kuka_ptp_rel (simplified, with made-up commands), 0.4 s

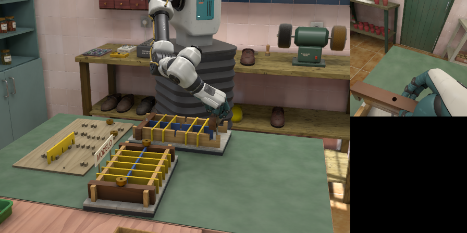R joints 36 15 76 58 -100 -30, 524 -193 130, -32 30 -90, 67 74 1, 18, tips 15 29 124, 24 62 125, 6 62 125, -9 38 59, -21 39 54. Torso joints 441. Base. Camera 1788 -937 640, -86 39 -34, 42 91 0

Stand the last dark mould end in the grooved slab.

PTP_REL {A1 0.53, A2 0.06, A3 -2.67, A4 0.71, A5 0.33, A6 -0.82}
GRIP(3.2)
